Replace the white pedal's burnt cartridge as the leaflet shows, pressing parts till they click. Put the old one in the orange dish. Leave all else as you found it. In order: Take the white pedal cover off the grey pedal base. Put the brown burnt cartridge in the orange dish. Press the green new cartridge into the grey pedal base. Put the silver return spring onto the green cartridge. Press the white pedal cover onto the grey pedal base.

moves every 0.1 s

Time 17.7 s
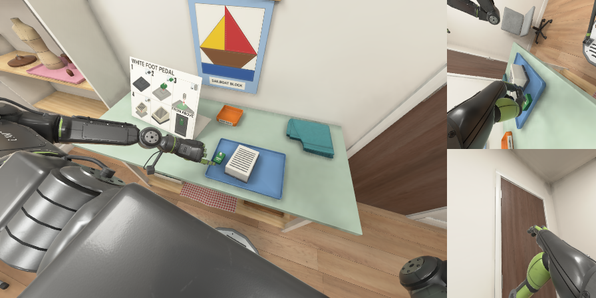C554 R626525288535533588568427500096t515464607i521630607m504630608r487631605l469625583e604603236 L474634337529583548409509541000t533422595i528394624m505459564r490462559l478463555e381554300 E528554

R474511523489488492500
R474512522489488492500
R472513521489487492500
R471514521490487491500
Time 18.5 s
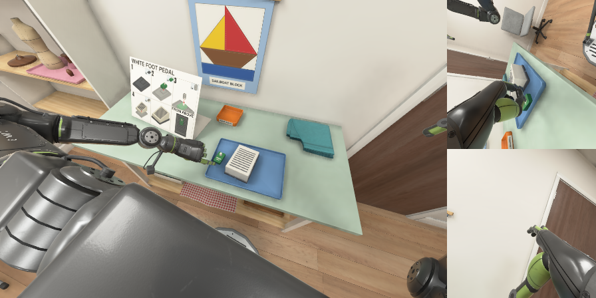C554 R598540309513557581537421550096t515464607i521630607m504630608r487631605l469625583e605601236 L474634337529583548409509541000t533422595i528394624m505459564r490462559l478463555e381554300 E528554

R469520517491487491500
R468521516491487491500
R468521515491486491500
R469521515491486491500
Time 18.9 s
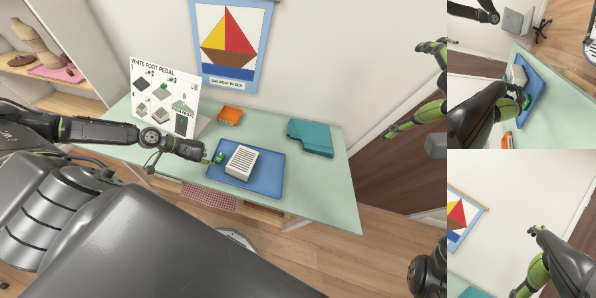C554 R584550317506567574514426566096t515464607i521630607m504630608r487631605l469625583e605601237 L474634337529583548409509541000t533422595i528394624m505459564r490462559l478463555e381554300 E528554

R469523514491486491500
R468525513492486492500
R467526512492486492500
R467526510492486491500
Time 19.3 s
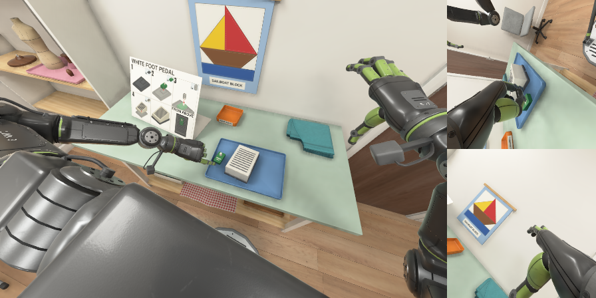C554 R570562323501576565490436576096t515464607i521630607m504630608r487631605l469625583e603601240 L474634337529583548409509541000t533422595i528394624m505459564r490462559l478463555e381554300 E528554

R468527510492486491500
R468528509492486492500
R468530508492486492500
R468531507492485492500
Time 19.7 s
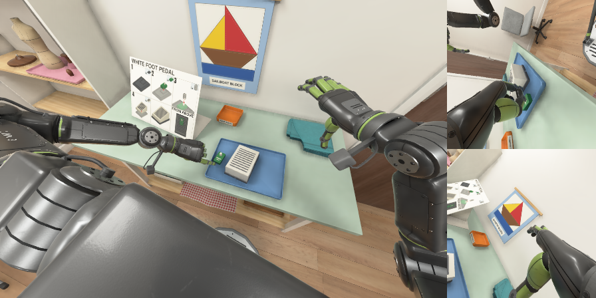C554 R555575328499584554465449579096t515464607i521630607m504630608r487631605l469625583e601601244 L474634337529583548409509541000t533422595i528394624m505459564r490462559l478463555e381554300 E528554

R468532506492485492500
R468533505493486493500
R469535504493485493500
R469536503492485493500
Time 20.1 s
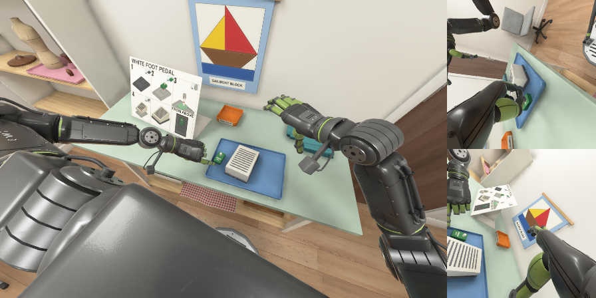C554 R541591330498590543442464573096t515464607i521630607m504630608r487631605l469625583e597601249 L474634336529583548409509541000t533422595i528394624m505459564r490462559l478463555e381554300 E528554

R469537503492485493500e484505512
R469538502492485493500
R470539501492485493500
R472539500493485493500
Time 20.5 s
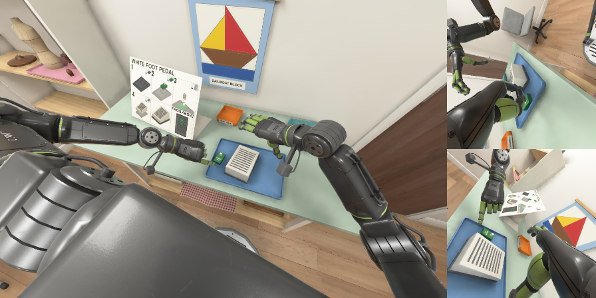C554 R528609331500595531424480562096t515464607i521630607m504630608r487631605l469625583e590603254 L474635336529583548409509541000t533422595i528394624m505459564r490462559l478463555e381554300 E528554

R473539499493486494500
R475537499493487494500
R481528499494490495500
R488517499496494497500
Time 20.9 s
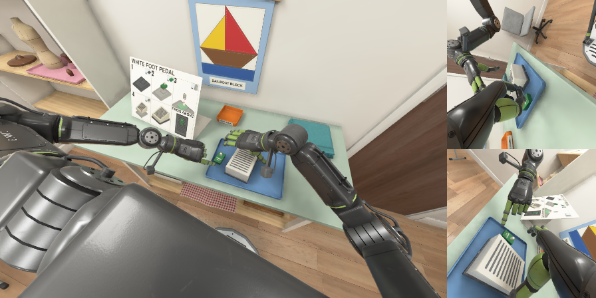C554 R517625331504598521412494547096t515464607i521630607m504630608r487631605l469625583e583604259 L474635336529583548409509541000t533422595i528394624m505459564r490462559l478463555e381554299 E528554

R495508499
hold
hold
hold
